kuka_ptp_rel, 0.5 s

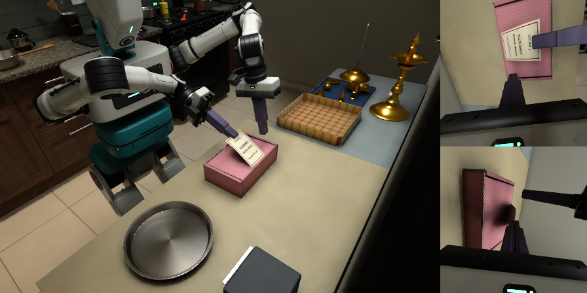R joints 117 -10 -106 113 -130 93 34, 461 104 128, 90 9 -42, 42 4 91, 0. L joints 126 36 -114 95 -72 80 -31, 517 186 128, 21 2 -98, -97 -10 -21, 0. Torso joints 268. Camera 923 -416 613, -56 56 -60, 73 68 -5

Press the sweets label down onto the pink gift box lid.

R: PTP_REL {A1 -3.12, A2 -3.05, A3 -3.51, A4 1.30, A5 -2.52, A6 2.02, A7 5.10}
R: GRIP(0.0)
L: PTP_REL {A1 -3.30, A2 -10.90, A3 0.49, A4 -7.41, A5 1.07, A6 -2.30, A7 3.21}
L: GRIP(0.7)
